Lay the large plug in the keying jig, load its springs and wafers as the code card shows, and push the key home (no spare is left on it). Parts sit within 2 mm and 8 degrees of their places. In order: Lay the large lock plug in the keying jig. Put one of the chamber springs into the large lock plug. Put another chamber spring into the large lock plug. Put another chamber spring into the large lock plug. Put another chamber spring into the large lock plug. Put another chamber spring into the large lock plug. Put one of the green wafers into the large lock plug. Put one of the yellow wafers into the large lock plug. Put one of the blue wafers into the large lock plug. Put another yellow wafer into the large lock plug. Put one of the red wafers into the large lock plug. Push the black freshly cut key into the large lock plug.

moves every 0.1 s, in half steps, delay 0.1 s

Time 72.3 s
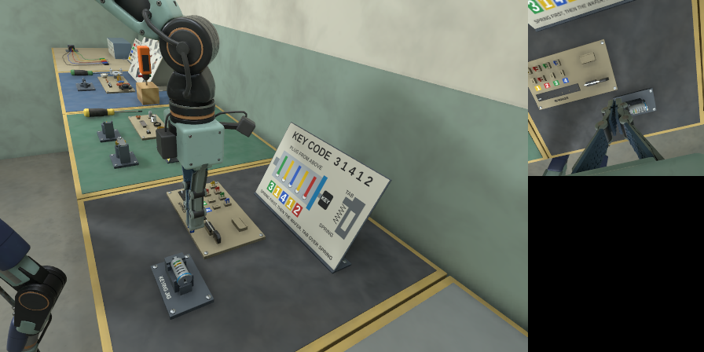C529 R479584358500600500552500415001e402471362

R493510449
R495514469
R498514486
R499512496
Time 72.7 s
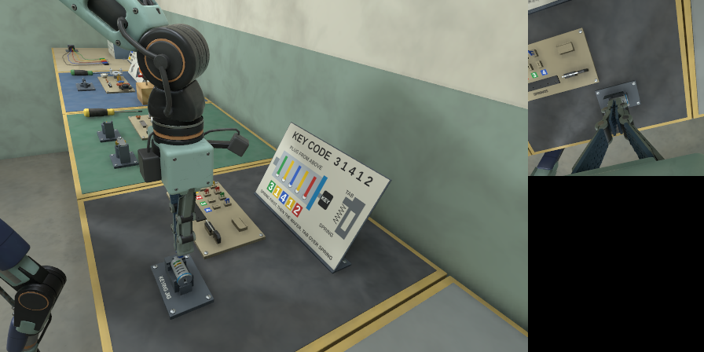C529 R477586346500600500552500415001e402473355

R500510500
R501506501
hold
R500502500
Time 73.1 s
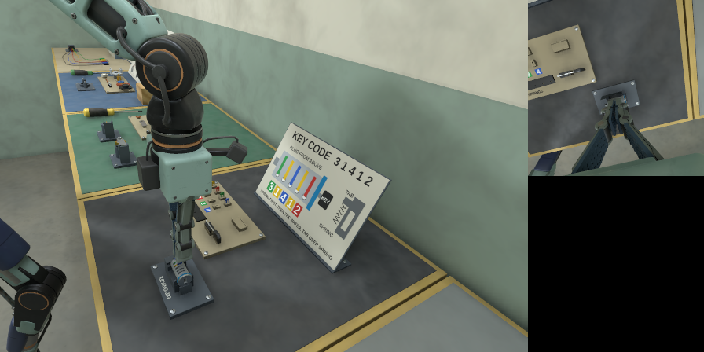C529 R477588345500600500552500415001e402474355

hold
hold
hold
R500502500
R500504500
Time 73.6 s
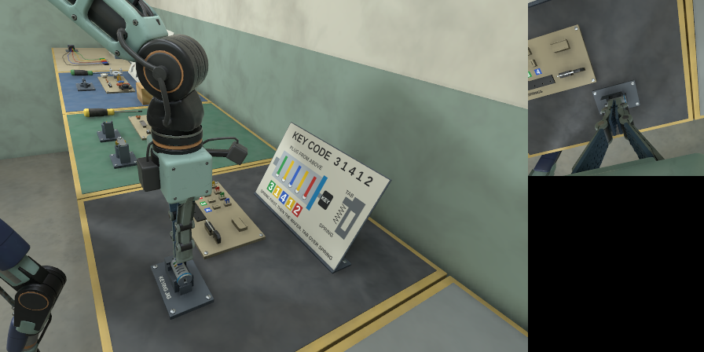C529 R477588345500600500552500415001e402474355

R500508500
R500508500
R501508501
R501508501
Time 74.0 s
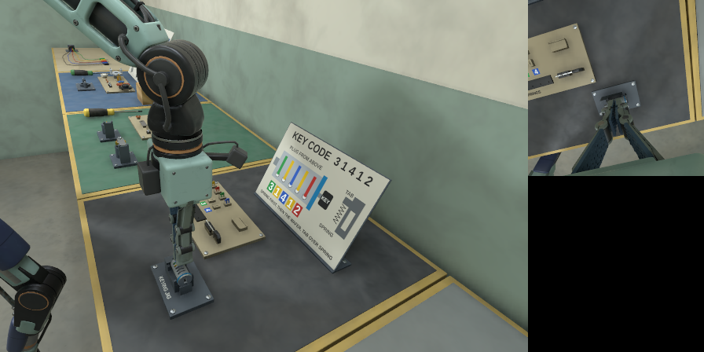C529 R477590345500600500552500415001e403474355

R500508500
R500508500
hold
hold
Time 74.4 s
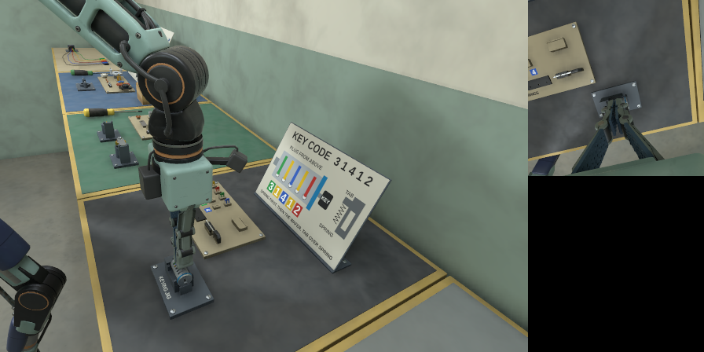C529 R477592346500600500552500415001e403475355

hold
R500500500500500500510
R500500500500500500503
R500498500
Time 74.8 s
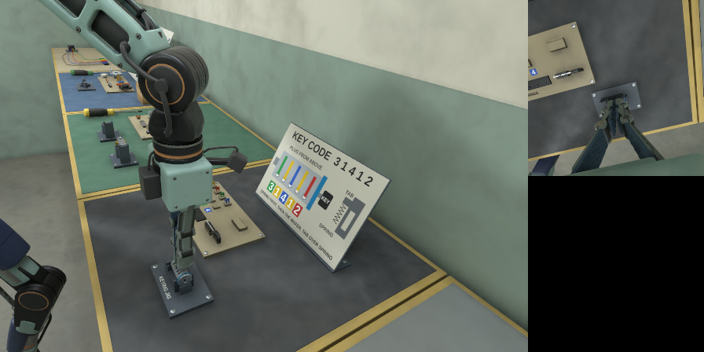C529 R477592346500600500552500415008e403475355

R500494500
R500488500
R500482500
R501480507
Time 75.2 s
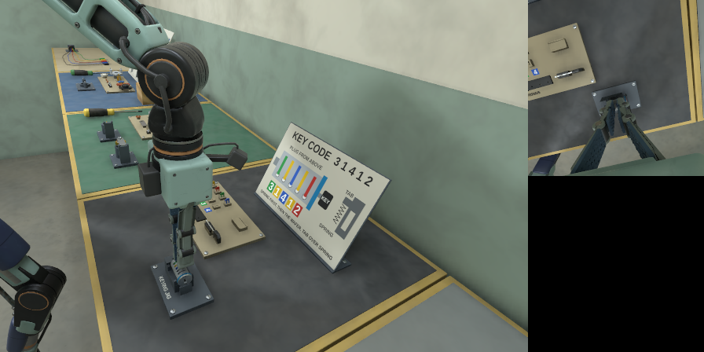C529 R477590346500600500552500415008e403475355

R501482524
R501486545
R502490561
R505494578
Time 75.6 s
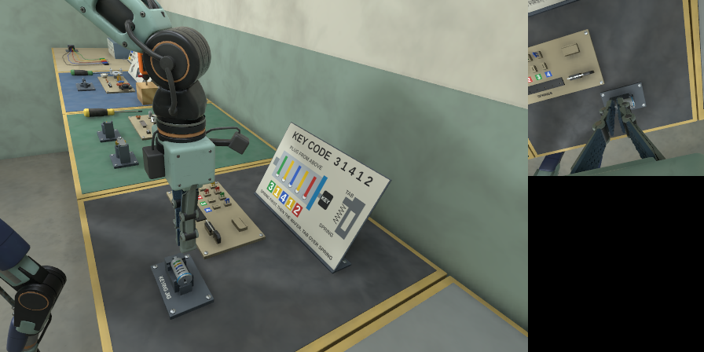C529 R477586352500600500552500415008e402472357

R503498591
R503500602
R504502601
R504504601
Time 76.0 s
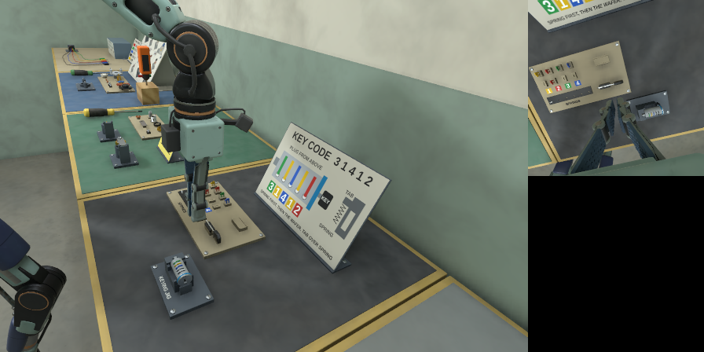C529 R478586373500600500552500415008e403470367

R505506602
R504506603
R504510601
R504512598
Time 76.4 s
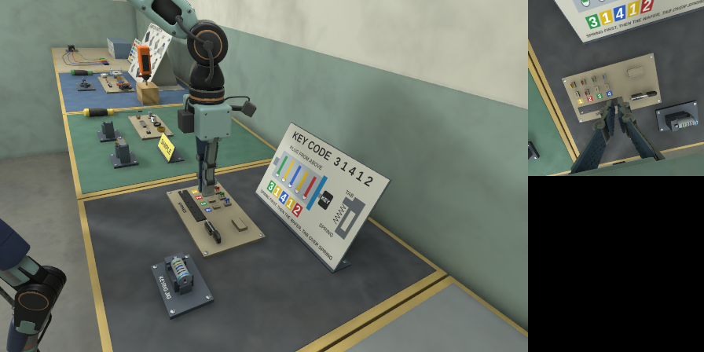C529 R479587395500600500552500415008e405472378

R504514598
R502518589
R503520577
R503522555
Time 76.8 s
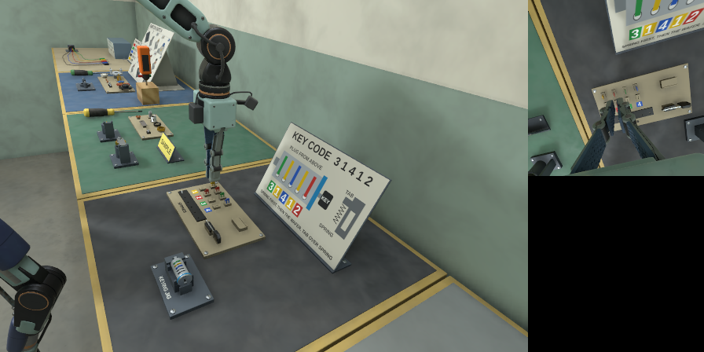C529 R479591415499600500552500415008e407477389

R502522534
R501522518
R501518507
R501516501
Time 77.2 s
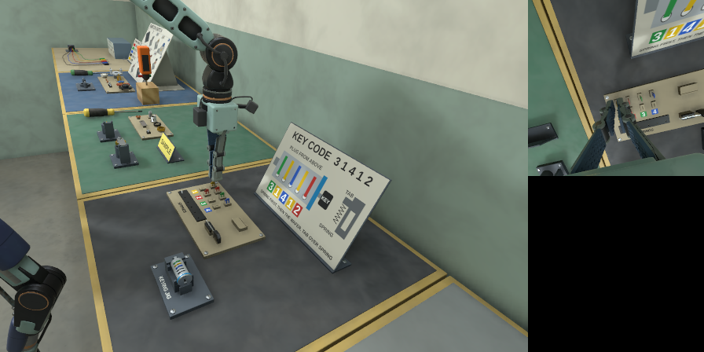C529 R480595422499600500552500415008e409481395

R501512499
R500508500
R500506500
R500504500
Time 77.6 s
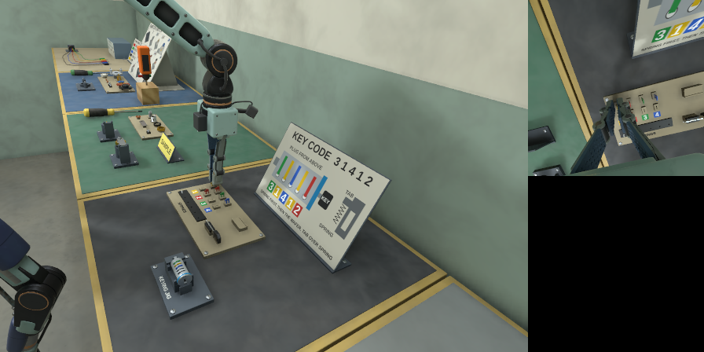C529 R480598422500600500552500415008e410483395

hold
hold
R500500500500500500492
hold
hold
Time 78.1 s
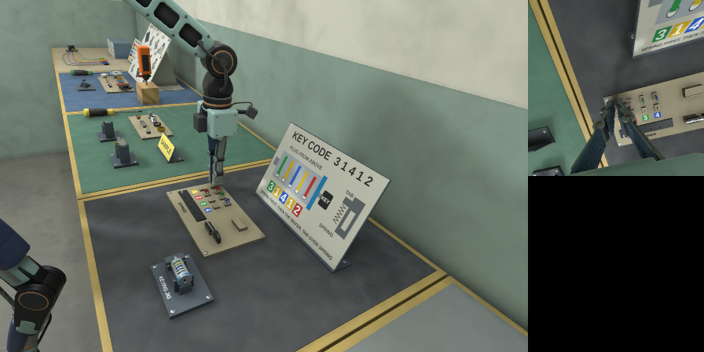C529 R480598422500600500552500415006e410483395

hold
hold
hold
R500496500
R500492500
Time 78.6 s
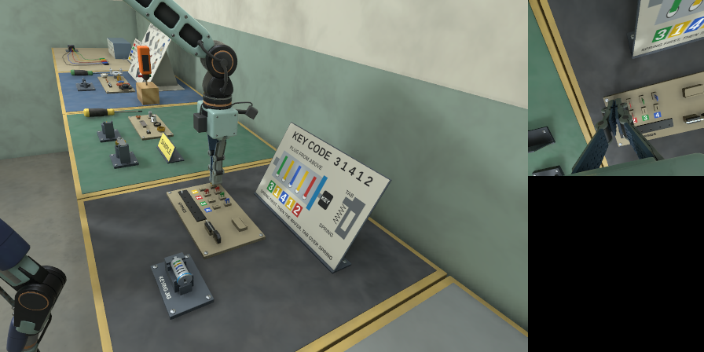C529 R480598422500600500552500415001e410483395

R500488500
R500484500
R500480500
R499476499
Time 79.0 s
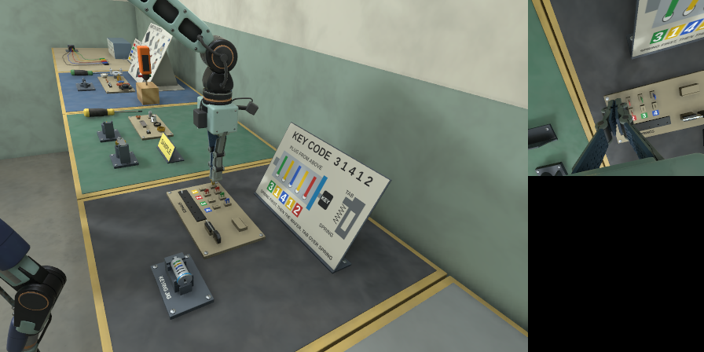C529 R480595422500600500552500415001e410482395

R499474487
R499474473
R499476452
R499478432
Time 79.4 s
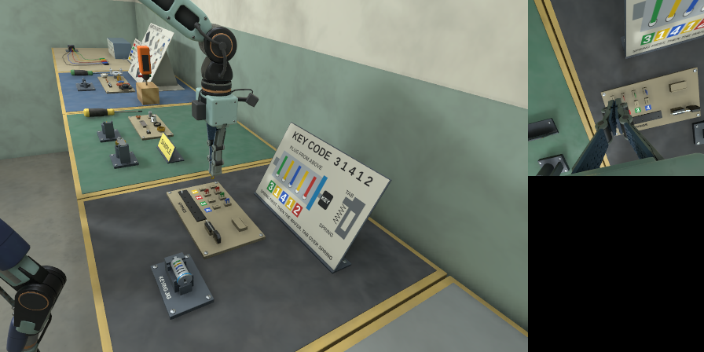C529 R480589418500600500552500415001e408478393

R498480414
R496484402
R497486398
R497490398
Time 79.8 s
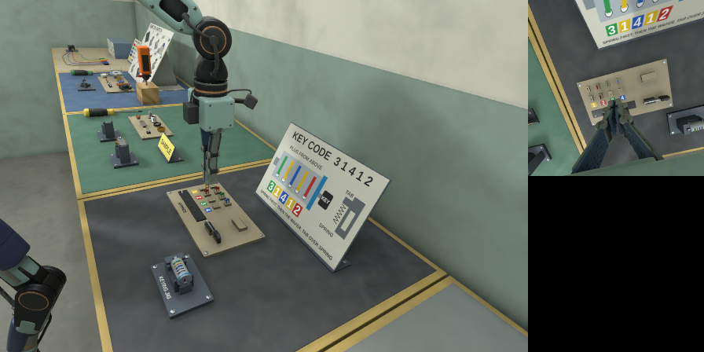C529 R479585399500600500552500415001e405473383

R497492398
R496494397
R498496395
R497498398
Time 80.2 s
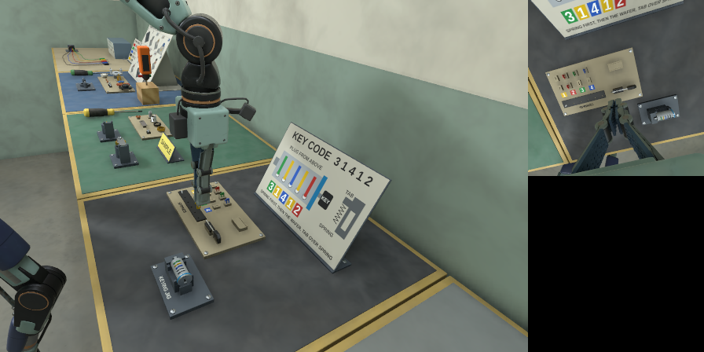C529 R479584376500600500552500415001e403470372

R497500398
R497502404
R497504415
R499506429
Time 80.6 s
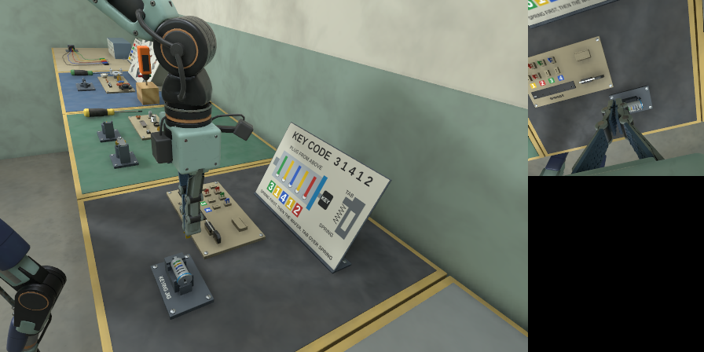C529 R478584354500600500552500415001e402471361

R499510449
R498514466
R499512484
R500512494
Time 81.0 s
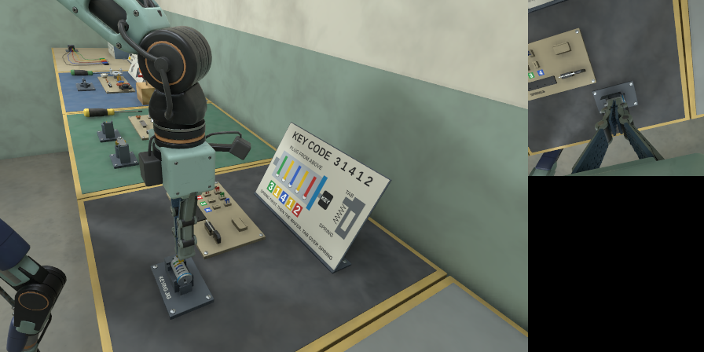C529 R478586344500600500552500415001e402473355

R500510500
R501508501
hold
R500500500
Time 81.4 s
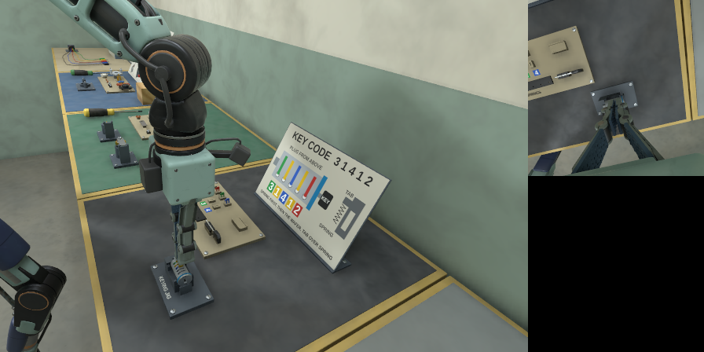C529 R478588344500600500552500415001e403474355

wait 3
R500502500
R500506500501500499500
R500508500
R500508500
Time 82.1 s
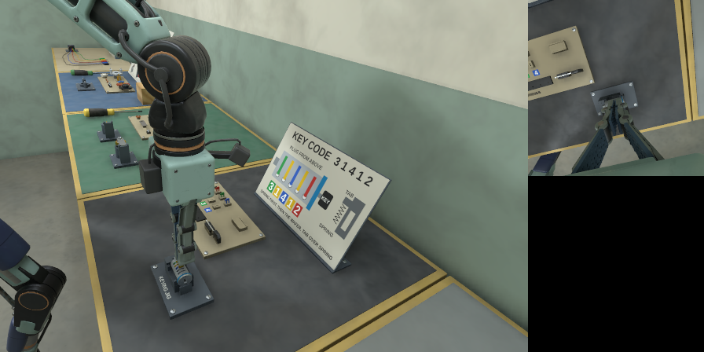C529 R478589344500600500552500415001e403475355

R500508500
R500510500
R500510500
R500508500
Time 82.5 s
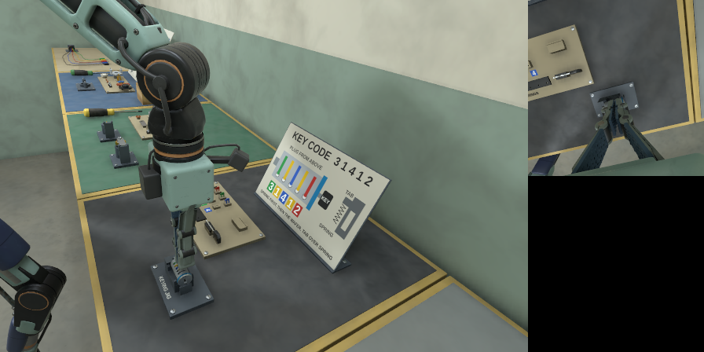C529 R478591344500600501552500415001e403475355

hold
hold
hold
R500500500500500500510
R500500500500500500503
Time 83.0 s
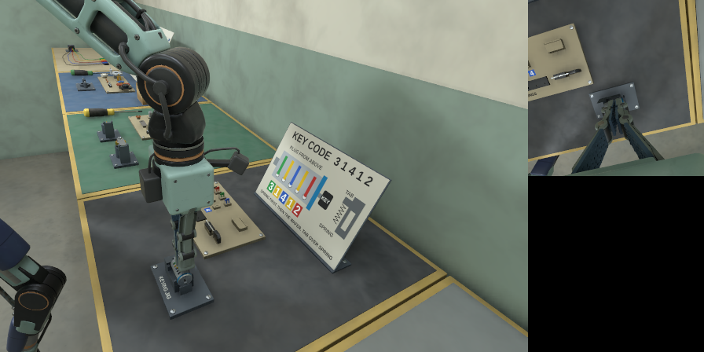C529 R478592344500600501552500415001e404476355

R500498500
R500494500
R500488500
R500482500
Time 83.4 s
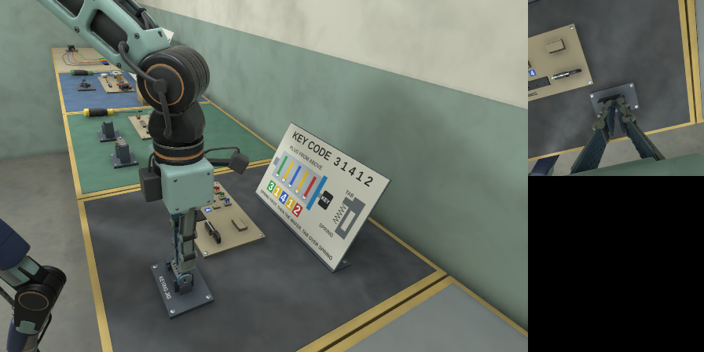C529 R478591344500600501552500415008e403476355

R500480508
R501482521
R500486538
R500492555
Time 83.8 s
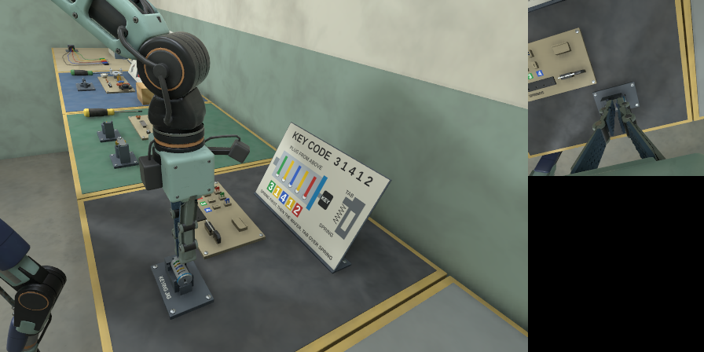C529 R478587346501600501552500415008e402473356

R501494571
R500496582
R499500589
R499502592e505496537
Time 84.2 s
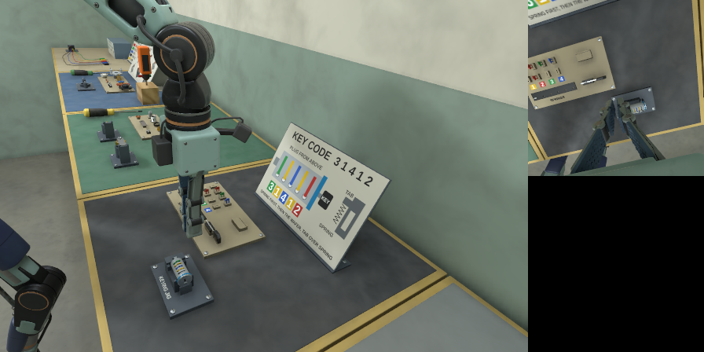C529 R478586361500600500552500415008e402471363

R500504591
R500506591500500500500
R500508591
R500508591
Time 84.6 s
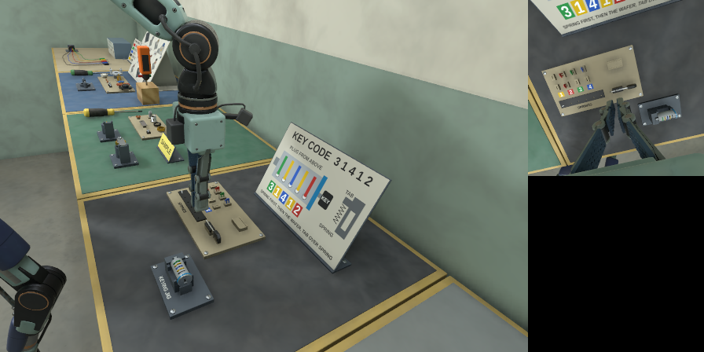C529 R478586381500600500552500415008e404470372

R500512588
R499516586
R498518579500500500500
R499518566
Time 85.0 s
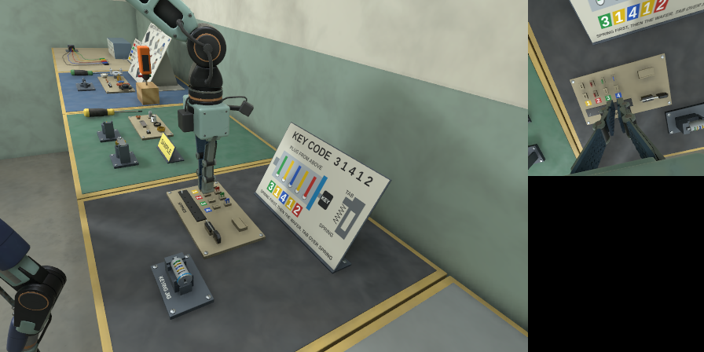C529 R478589401500600500552500415008e406473382

R501522548
R501524530
R500520514
R498518504
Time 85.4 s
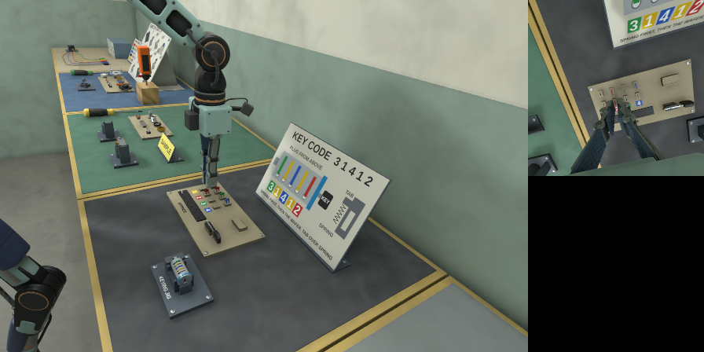C529 R478594412500600500552500415008e407476389

R500516500
R500512500
R500510500
R500508500
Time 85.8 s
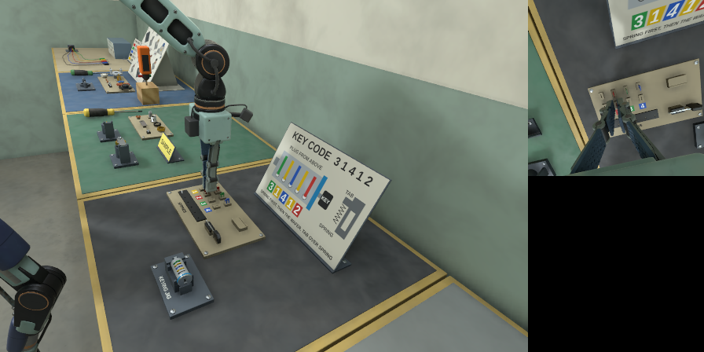C529 R478597413500600500552500415008e408478389

hold
hold
hold
R500500500500500500492
hold
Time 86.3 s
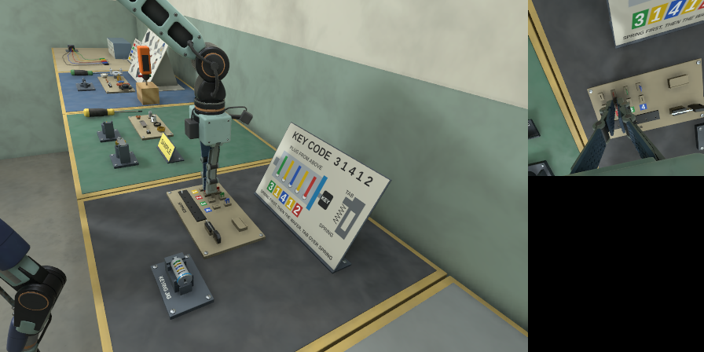C529 R478598413500600500552500415008e409479389

hold
hold
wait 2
R500498500
R500494500
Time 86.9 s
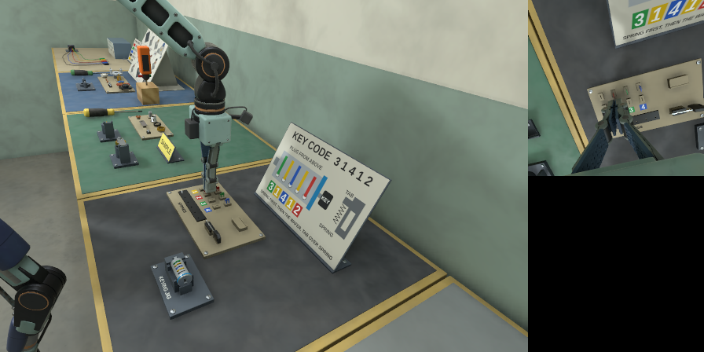C529 R478598413500600500552500415001e409479389

R500488500
R500484500
R500478500
R500476497
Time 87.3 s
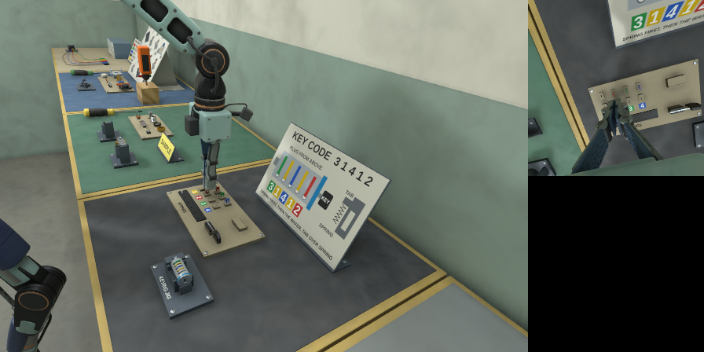C529 R478596413500600500552500415001e408477389

R500474489
R501474477
R500476459
R500478442
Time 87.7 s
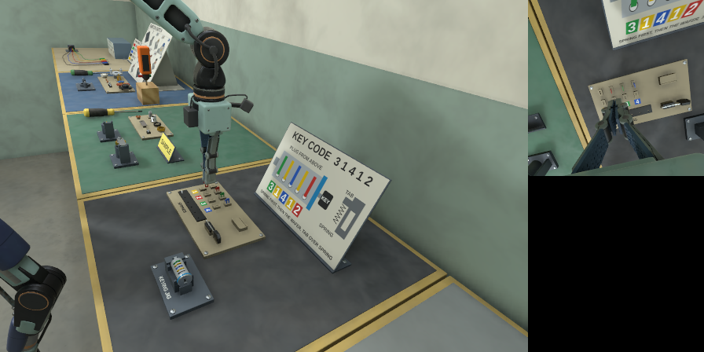C529 R478590410500600500552500415001e406474387

R502482424
R503482412
R501486408
R500490409
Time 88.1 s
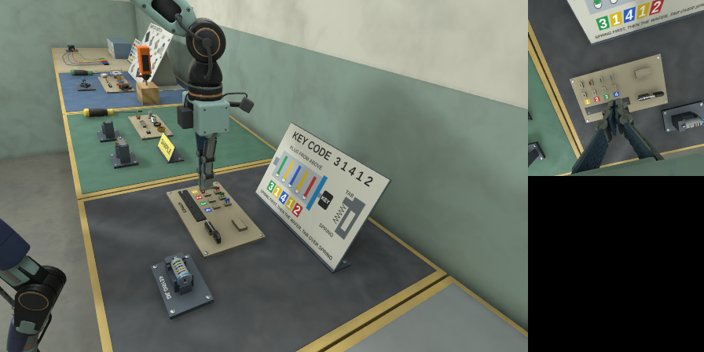C529 R478586394500600500552500415001e404471379

R500492409
R501494408
R501496408
R501498408
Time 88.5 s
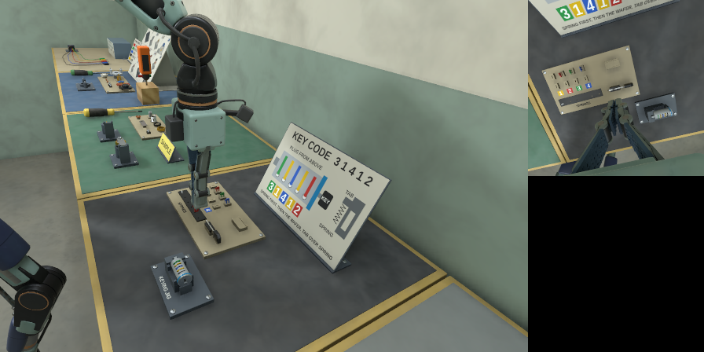C529 R478584374500600500552500415001e403469369

R501500408
R501502411
R501504422
R501506436
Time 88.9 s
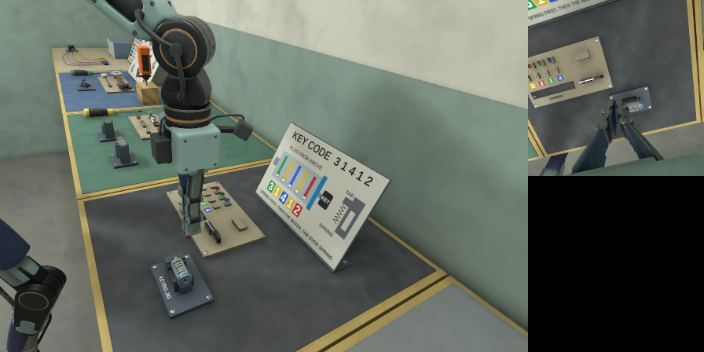C529 R478584354500600500552500415001e402471360

R500510456
R501512472
R500514486
R500514494
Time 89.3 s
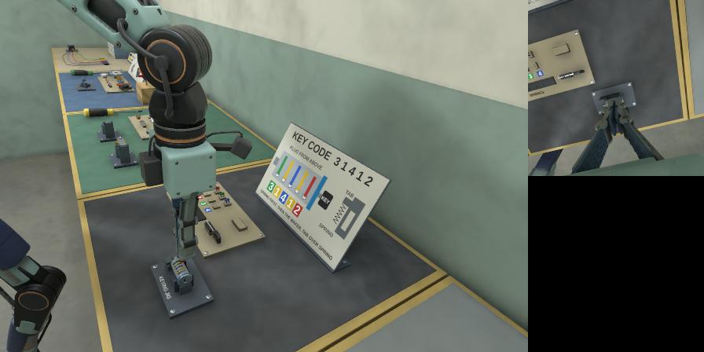C529 R478586344500600500552500415001e402474355

R500510500
R501506501
hold
hold
